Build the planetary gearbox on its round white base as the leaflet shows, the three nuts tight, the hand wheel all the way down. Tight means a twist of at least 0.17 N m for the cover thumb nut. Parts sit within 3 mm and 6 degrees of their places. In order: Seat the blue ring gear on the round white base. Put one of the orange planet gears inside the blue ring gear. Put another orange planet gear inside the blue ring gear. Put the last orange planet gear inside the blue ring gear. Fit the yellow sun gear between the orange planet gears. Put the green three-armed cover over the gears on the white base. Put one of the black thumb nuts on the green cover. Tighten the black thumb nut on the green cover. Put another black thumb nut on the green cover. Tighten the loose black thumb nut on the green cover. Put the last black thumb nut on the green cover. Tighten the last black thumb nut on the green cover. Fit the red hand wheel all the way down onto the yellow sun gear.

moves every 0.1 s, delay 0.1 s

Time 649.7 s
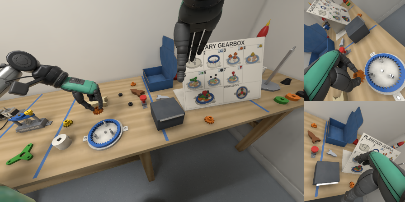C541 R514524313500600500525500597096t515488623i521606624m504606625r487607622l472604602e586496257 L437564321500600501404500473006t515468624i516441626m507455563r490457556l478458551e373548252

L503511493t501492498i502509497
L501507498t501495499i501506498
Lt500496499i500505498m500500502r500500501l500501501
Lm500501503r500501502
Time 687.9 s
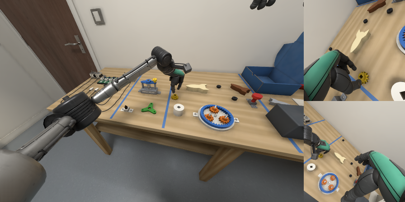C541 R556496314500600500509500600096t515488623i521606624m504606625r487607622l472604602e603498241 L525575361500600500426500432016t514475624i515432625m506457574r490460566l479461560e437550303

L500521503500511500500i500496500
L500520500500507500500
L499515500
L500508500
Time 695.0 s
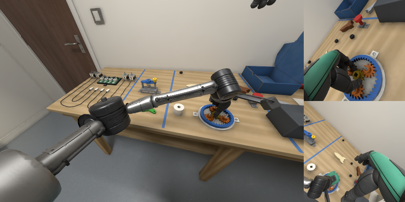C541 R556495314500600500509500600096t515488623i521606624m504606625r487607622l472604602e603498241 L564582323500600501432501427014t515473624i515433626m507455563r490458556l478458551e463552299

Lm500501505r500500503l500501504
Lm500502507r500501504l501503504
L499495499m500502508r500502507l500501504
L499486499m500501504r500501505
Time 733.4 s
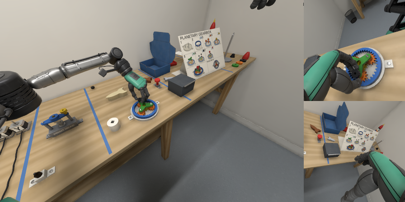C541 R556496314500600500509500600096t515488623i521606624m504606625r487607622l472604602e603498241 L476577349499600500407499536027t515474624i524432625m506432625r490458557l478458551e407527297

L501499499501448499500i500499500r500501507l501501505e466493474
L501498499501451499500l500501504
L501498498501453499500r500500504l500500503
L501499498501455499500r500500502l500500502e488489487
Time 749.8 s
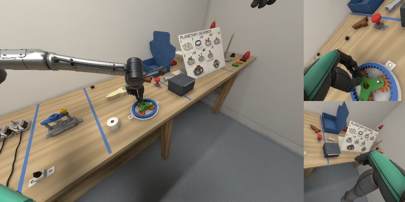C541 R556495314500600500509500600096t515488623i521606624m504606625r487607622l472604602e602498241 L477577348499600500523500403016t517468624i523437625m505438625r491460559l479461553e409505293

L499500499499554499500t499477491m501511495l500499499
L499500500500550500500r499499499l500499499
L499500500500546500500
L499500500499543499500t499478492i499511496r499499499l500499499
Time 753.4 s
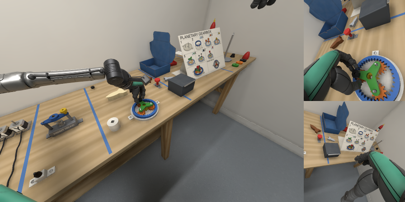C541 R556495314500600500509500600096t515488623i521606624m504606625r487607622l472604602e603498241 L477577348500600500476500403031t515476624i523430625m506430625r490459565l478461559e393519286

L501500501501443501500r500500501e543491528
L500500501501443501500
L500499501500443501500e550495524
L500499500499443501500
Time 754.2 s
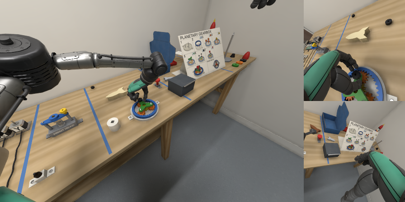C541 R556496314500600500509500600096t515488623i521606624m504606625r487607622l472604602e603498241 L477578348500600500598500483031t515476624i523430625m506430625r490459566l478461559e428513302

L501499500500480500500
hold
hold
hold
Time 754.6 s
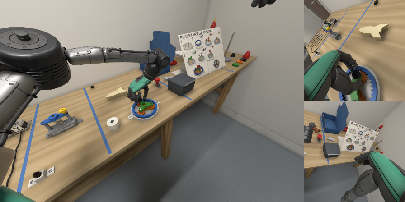C541 R556495314500600500509500600096t515488623i521606624m504606625r487607622l472604602e603498241 L477577348500600500599500511031t515476624i523430625m506430625r490459566l478461559e437511303

hold
L500500500500501500500t500498500i500501500m500503500
L500500500500502500500t500496500i500507500m500505500
L500500500500503500500i500509500
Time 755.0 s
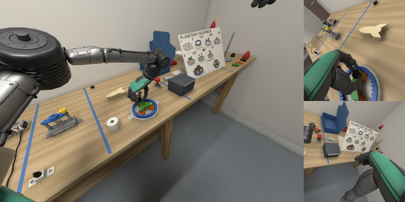C541 R556495314500600500509500600096t515488623i521606624m504606625r487607622l472604602e602498241 L477577348500600500600500510029t515475624i523431625m506431625r490459566l478461559e436511303

L500500499500505500500i500503500m500505500
L500499499500508500500t500497500i500501500m500505500
L500499499500512500500i500498500e493493497
L500500500500523500500t500497501m500499500
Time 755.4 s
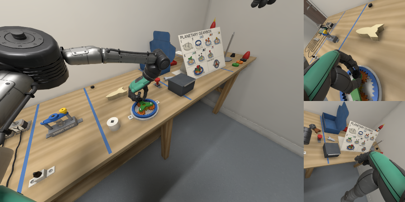C541 R556495314500600500509500600096t515488623i521606624m504606625r487607622l472604602e603498241 L477577348500600500600500500021t515471624i524436625m506436626r490459566l478461559e435511302

L500500500500535500500t500496499i500502499m500503498
L500499500499545500500t501485495i499508498m500508496r500500497l501500498e471489491
L499500499499551500500t502476491i498513496m500514494
L499499499500554500500t501475490m499514494r500500497l501500497e457492484
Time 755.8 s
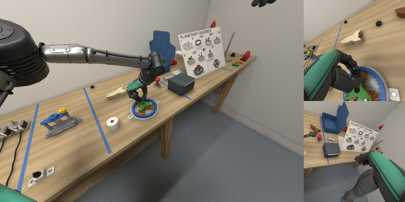C541 R556495314500600500509500600096t515488623i521606624m504606625r487607622l472604602e602498241 L477577348500600500586500448018t516469624i523437624m506437625r490459565l479461558e427507300

L499500498500554500500t501474490i499511496m499515494r500500497
L499500499500554500500m499514495l500500498
L499500499499554500500t499475490i498512496r500500497l500500498e453509477
L499500499499554500500r500500497l500499498e455520477
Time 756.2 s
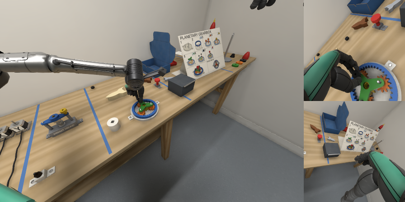C541 R556496314500600500509500600096t515488623i521606624m504606625r487607622l472604602e603498241 L477578348499600500523500403016t517469624i524438624m505438625r490460561l479460555e408507293

L499500499499554500500
L499500499500550499500r500499497l500499498
L499500499500545499500
L498500500499543499500
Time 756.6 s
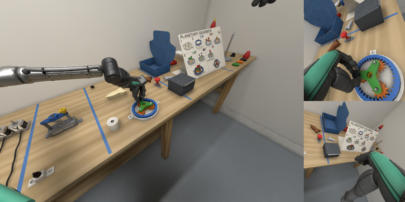C541 R556495314500600500509500600096t515488623i521606624m504606625r487607622l472604602e603498241 L477577348499600501450500414016t517468624i523437625m505438625r490459558l479459553e393514284

L499501500499542500500t498476490m501514493r500499499l500499498
L499501501499542500500e503516506
L499501501498544500500e508525512
L498501501498547500500r499499499
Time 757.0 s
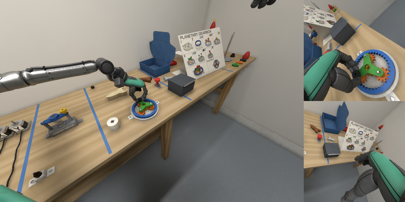C541 R556496314500600500509500600096t515488623i521606624m504606625r487607622l472604602e603498241 L477577348499600501409499459016t516469624i523438625m506438625r490458557l478458551e391520284

L498501501499551500500
L499501501499554500500
L499501501499554501500
L499501501499554501500
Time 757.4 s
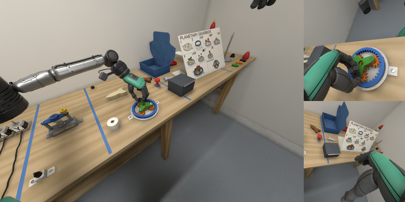C541 R556496314500600500509500600096t515488623i521606624m504606625r487607622l472604602e603498241 L477577349500600501405500532016t516469624i523438625m507437625r490457556l478458551e401527293

L499500501499555501500e554498524
L499500501499554502500
L499500500499539502500
L499500500499518501500e520497505
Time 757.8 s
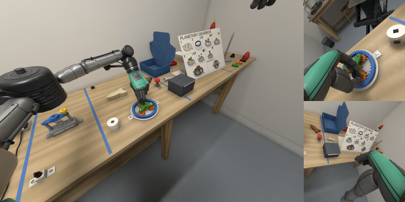C541 R556496314500600500509500600096t515488623i521606624m504606625r487607622l472604602e602498241 L477578349501600501454499589016t516469624i523438625m507437625r490457556l478458551e421528303

Lt499476491i499511497m499514494
Lt499477492i499510497m499513495
Lt500478492
L500500500500498501500t500490497i499504499m500506498
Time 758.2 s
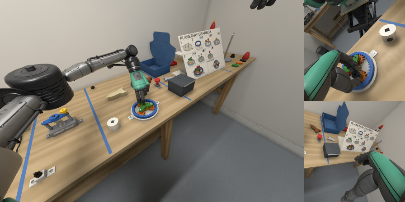C541 R556496314500600500509500600096t515488623i521606624m504606625r487607622l472604602e603498241 L477578349501600500462500592016t514469624i524439625m506437625r490457556l478458551e426527304

L500500500500495501500t501500500i499499500m501500500
L500500500500484500500t501501500i499498500m500499500
L500500500501471500500t500501500i500498500m500499500
L499501500501458500500t500501500i500498500m500498500e457500486
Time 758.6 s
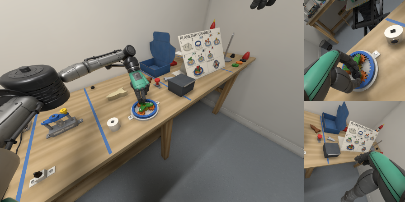C541 R556496314500600500509500600096t515488623i521606624m504606625r487607622l472604602e603498241 L477578349500600500447500585021t515471624i523436625m507435626r490457556l478458551e424527303

L499501500501448500500t500503500i500497500m500497500
L499500500501443499500t500505500i500495500m500495499r500500503l500502504e447494472
L499500500501442499500i500494500m500495500r500501504l500501503
L500500499501445499500r500502507l501502506
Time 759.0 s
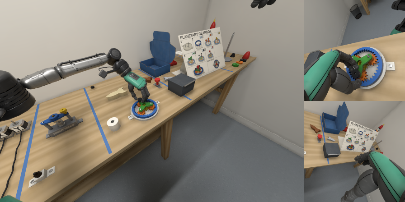C541 R556495314500600500509500600096t515488623i521606624m504606625r487607622l472604602e603498241 L476578349499600501403498526028t514475624i524432625m507431625r490458558l478459552e405527295

L501500498501449499500i500499500m499500500r500501504l501501503
L501499499501453499500m500501500r500499503l500500502e478492480
L501499499501455498500m500501500r500500502l500500502
L501499499501456499500l501501502
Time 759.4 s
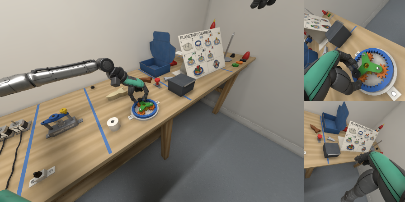C541 R556495314500600500509500600096t515488623i521606624m504606625r487607622l472604602e603498241 L476577348499600500411499455032t514476624i524430625m506430625r490458563l478460556e391523285

L501498499500456499500r500500502l501501503e500489498
L501499499500455500500r500500502
L502499500501453500500
L501500501501448500500r500501501
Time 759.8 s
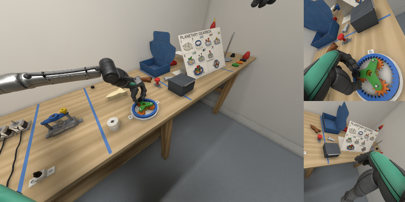C541 R556495314500600500509500600096t515488623i521606624m504606625r487607622l472604602e603498241 L477577348500600500456500410031t514476624i524430625m506430625r490459566l479461559e391519284

L501500501500443500500
L500500501500441501500
L500499501500441501500e549493528
L501499501500441501500
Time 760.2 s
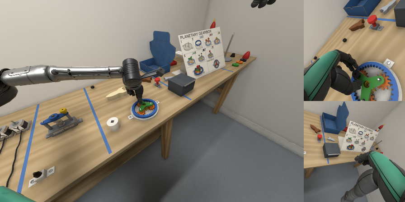C541 R556495314500600500509500600096t515488623i521606624m504606625r487607622l472604602e603498241 L477577348501600500536500407031t514476624i524430625m506430625r490460566l479461560e403517293

L501499500500441501500e552498521
L500501499499441501500e553490515
L500500500500445501500e550482508
L500498500500464501500e534485503
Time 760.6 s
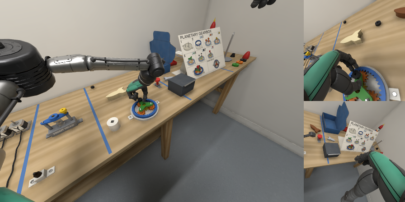C541 R556495314500600500509500600096t515488623i521606624m504606625r487607622l472604602e603498241 L477578348500600501594500465031t514476624i524430625m506430625r490460566l479461560e424514301

hold
hold
hold
Lt501499500i500501500m500502500
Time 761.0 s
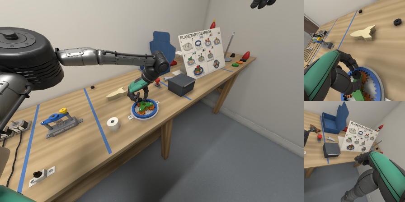C541 R556495314500600500509500600096t515488623i521606624m504606625r487607622l472604602e603498241 L477577348499600500599501486031t514476624i524430625m506430625r490460566l479461560e432510302

L501500500500502500500t501493500i500507500m500505500
L501500499500504500500t500491500i500509500
L500500499500505500500t500497500i500504500m500505500
L499499500500507500500i500501500m500505500
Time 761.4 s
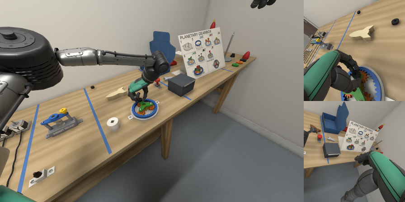C541 R556495314500600500509500600096t515488623i521606624m504606625r487607622l472604602e602498241 L477577348499600500598501482020t515470624i524436625m506434625r490460566l479461560e432510302

L499499500500512500500t500497499i500502499m500502499
L500500499500523500500t501485496i499507498m500505498r500500497l500499498
L500500499499535500500t501483495i499507498l501500497e476493493
L500500499499544500500t501487496r500500497l501500497
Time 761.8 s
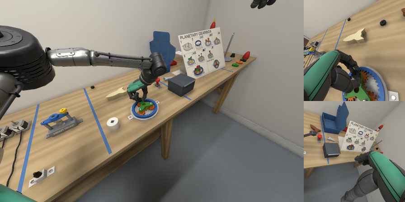C541 R556495314500600500509500600096t515488623i521606624m504606625r487607622l472604602e602498241 L477578348499600500590501457018t516469624i524437625m506436625r490460565l479461559e428509301

L499500499500550500500t501485495i499507498m499506497r500500497l501499497e460495485
L499500499500552500500t501483495i499509498m499507497r500500497l501499497
L499500499499552500500t501480493i498510497m499508496r500500497e455503479
L499500499499552500500t501478492i498512496m500509496r500499497l500500498
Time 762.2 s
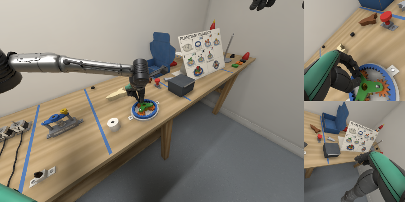C541 R556496314500600500509500600096t515488623i521606624m504606625r487607622l472604602e603498241 L477578349499600500539501408017t516469624i524437625m506437625r490460561l479460555e412508296

L499500499499552499500t501476490i498513495m500510495l500500498
L499500499499551499500t501476491r500499497l500500498e465516478
L499500500500548499500l500499498
L499500500501532499500m500511496r500499498
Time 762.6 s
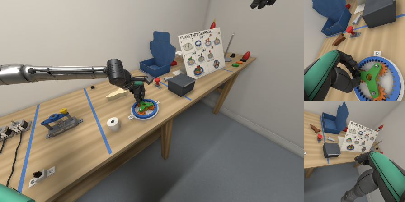C541 R556495314500600500509500600096t515488623i521606624m504606625r487607622l472604602e603498241 L477577348499600500466500406016t516468623i524437625m506437624r490459558l479460552e396512286

L499499500500513499500
hold
L500500500r500499499l500499499
L500500500500501500500t500473489i497515495m500512495
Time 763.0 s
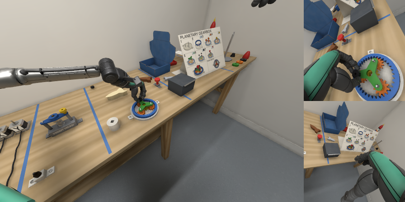C541 R556495314500600500509500600096t515488623i521606624m504606625r487607622l472604602e602498241 L477577348500600501448500415016t517468624i524437625m506437624r490458557l478459551e391515284

L499500500500515500500t501470487i497517494m500514494l500499500e499499498
L499500501499530500500t501469486
Re500500500 L498500502499539500500e498514502
L499501502500542500500e501522506
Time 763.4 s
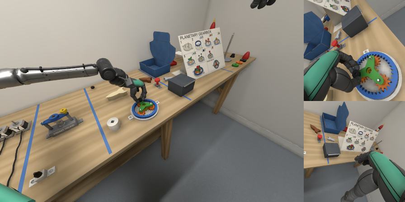C541 R556496314500600500509500600096t515488623i521606624m504606625r487607622l472604602e603498241 L477577348500600500426500433015t518468624i525438625m506437624r490457556l478458551e391515283

L499501502500544500500t498470486i496517493e507528512
L500501502500547501500
L500501501499551501500
L500501501499553500500t492470486i496518493m500512494
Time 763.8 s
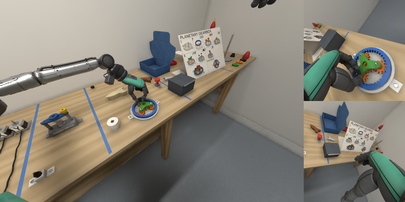C541 R556495314500600500509500600096t515488623i521606624m504606625r487607622l472604602e603498241 L476577349499600501400499492014t523466623i524437625m506439624r490457556l478458551e394524288

L500501501499554500500
L500500501499554500500t488472487i497519493m500511495e549502527
L501500500499551501500
L501499499499534501500t486473487i498521492
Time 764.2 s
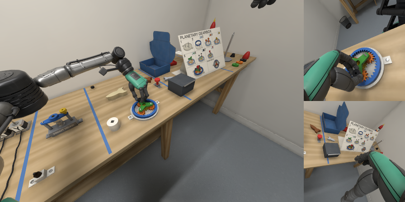C541 R556495314500600500509500600096t515488623i521606624m504606625r487607622l472604602e602498241 L477578349501600501422500563012t525465623i524435625m505440623r490457556l478458551e410528298

L500499499499515501500
Lt483473487i497519493
Li496516494m501513495
Lt491478490i497512495m500511495
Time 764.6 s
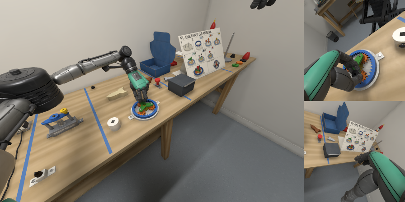C541 R556495314500600501509500600096t515488623i521606624m504606625r487607622l472604602e603498241 L477578349500600500438500578011t524464623i525440624m505437624r490457556l478458551e419528302

L502500502t495492497i499505498m501505498
Lt500501500i501500500m500500499
Li500499500m500499500
L501500501t499502500i500499500m500498500
Lt498502500i500499499m500498500
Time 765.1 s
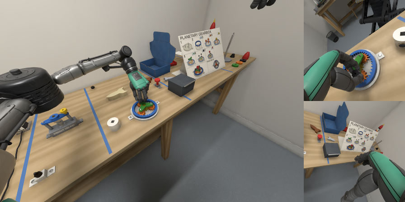C541 R556496314500600500509500600096t515488623i521606624m504606625r487607622l472604602e603498241 L477578349500600500438500578014t526466623i526437625m505436624r490457556l478458551e419528302

Lt497506500i500496499m500495500r500500501l500500501
Lt492511501i499492500m501491501r500500503l501502503
Lt490513502i499491501m501493501r500501503l501503504
Lt493507501i498495501m501497501r500502506l500501503
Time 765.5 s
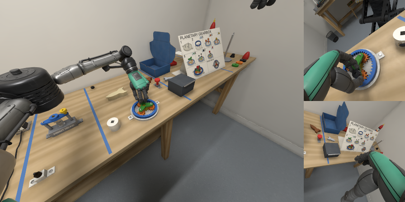C541 R556496314500600500509500600096t515488623i521606624m504606625r487607622l472604602e603498241 L477578349500600500438500578025t523472623i526433624m505431624r490457557l478458552e419528302

Li499499501r500501504l500501502
Lt499499500m501501500r500500504l500500502
L500498500r500500502
L500491500r500500502l500500502
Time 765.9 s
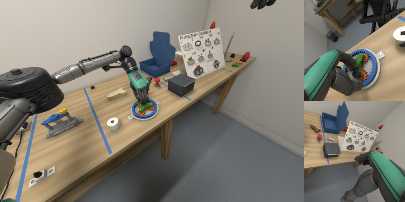C541 R556496314500600500509500600096t515488623i521606624m504606625r487607622l472604602e603498241 L477578349500600500438500578036t516479624i524428626m506428625r490459563l478461556e420528302

L500484501500499500500r500500502
L497481506500490500500l500500502
L494483514501480500500r500501501
L491487522501473500500r500501501e489492495
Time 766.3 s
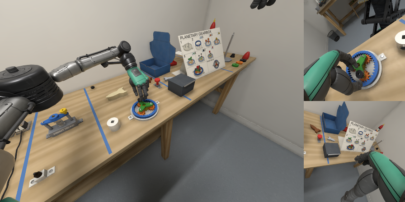C541 R556496314500600500509500600096t515488623i521606624m504606625r487607622l472604602e603498241 L477572350500600500434500575035t516478624i524428626m507428625r490459565l478461558e419526302

L490492526500468500500l501500501e488493494
L490495526500466500500
L489497525501466500500
L490497523501466500500
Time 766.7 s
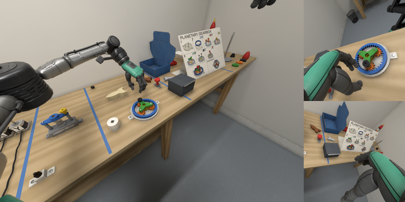C541 R556495314500600500509500600096t515488623i521606624m504606625r487607622l472604602e603498241 L473568360499600500408499539035t516478624i524428626m507428625r490460566l479461559e414524300

L491498522501466499500
L491499522501466499500e483495490
L491499522501466500500e486492491
L491499522501466500500e488491491
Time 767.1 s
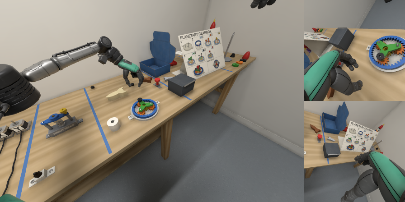C541 R556495314500600500509500600096t515488623i521606624m504606625r487607622l472604602e603498241 L469568370500600500401500490035t516478624i524428626m507428625r490460566l479461559e408523297

L492499521501466500500e491492493
L491500521501466500500
L492500522501466500500
L492501522501466500500
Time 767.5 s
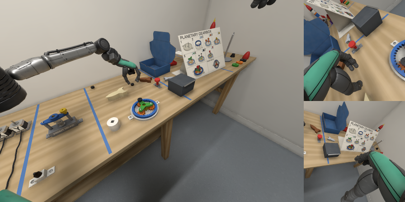C541 R556495314500600500509500600096t515488623i521606624m504606625r487607622l472604602e603498241 L465567380500600500418500443035t516478624i524428626m507428625r490460566l479461559e404520295

L492501523501465500500
L491502523501465501500e514486505
L490502524501466501500
L490503525501467501500
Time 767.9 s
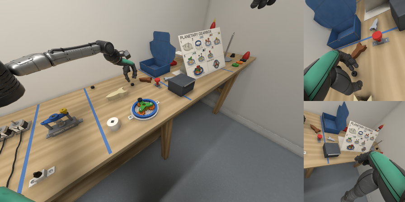C541 R556496314500600500509500600096t515488623i521606624m504606625r487607622l472604602e603498241 L462568389500600500456500410035t516478624i524428626m507428625r490460566l479461559e407516295

L490507525501469501500
L492509521501473501500
L494512515501478500500
L497512508500487500500
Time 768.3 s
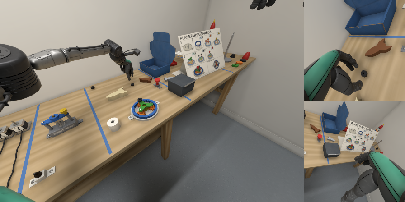C541 R556496314500600500509500600096t515488623i521606624m504606625r487607622l472604602e603498241 L458571400500600500499500400035t516478624i524428626m507428625r490460566l479461559e418515300

L499513503
L500508500
hold
hold
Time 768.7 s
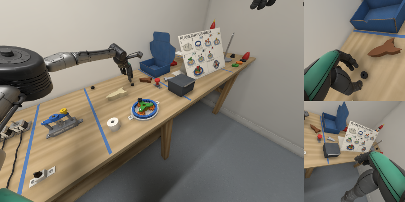C541 R556496314500600500509500600096t515488623i521606624m504606625r487607622l472604602e603498241 L457576402500600500511500401035t516478624i524428626m507428625r490460566l479461559e421517302

hold
L501506502e506499502
L503514504e508505503
L503521503500500501500e507510504
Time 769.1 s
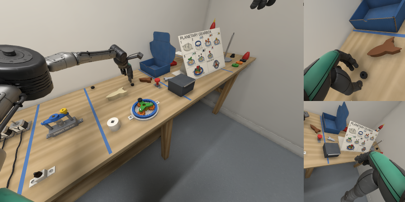C541 R556496314500600500509500600096t515488623i521606624m504606625r487607622l472604602e603498241 L457578403500600500511500401035t516478624i524428626m507428625r490460566l479461559e422517302

L502524501e505510503
L500520500
L500515500
L500508500
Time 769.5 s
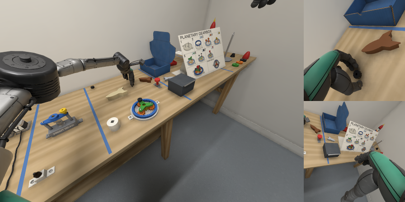C541 R556495314500600500509500600096t515488623i521606624m504606625r487607622l472604602e603498241 L458586403499600500511500401035t516478624i524428626m507428625r490460566l479461559e425521303

hold
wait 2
L501500499t500495500i500506500m500505500
L501499499
Li500507499m500505500
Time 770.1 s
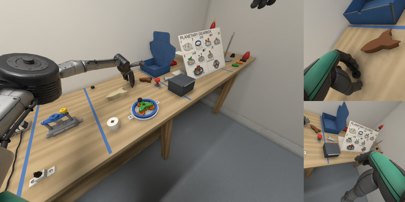C541 R556495314500600500509500600096t515488623i521606624m504606625r487607622l472604602e603498241 L458587403499600500511500401033t515477624i524429626m507430625r490460566l479461559e425522303

L500499500t500496500i500507499m500505500
Lm500505500
Lt500496500i500504500m500505500
Lt499500500i500499500m499500500
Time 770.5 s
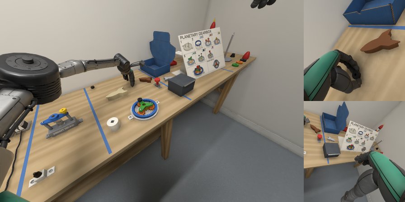C541 R556495314500600500509500600096t515488623i521606624m504606625r487607622l472604602e603498241 L458587403499600500511500401021t515473624i524438625m507436625r490460566l479461559e425521303

Lt500495499i499500500m500501499r500500499
Lt501491497i499503499m500503498r500500497l500500498
L500498500t501488497i499505499m500505498
L500490500t501490497r500500497l501500497
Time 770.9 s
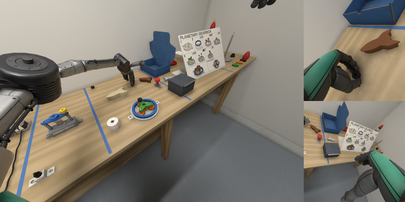C541 R556495314500600500509500600096t515488623i521606624m504606625r487607622l472604602e603498241 L458587403499600500511500401019t515471624i524438625m506436625r490460565l479461559e425521303

L501481497500497500500i499506499m499506498r500500497
L504471486500489500500i499506498l501500498e492485496
L508465474500481500500m500506498r500500497l500500498
L512466461501473499500l500500498
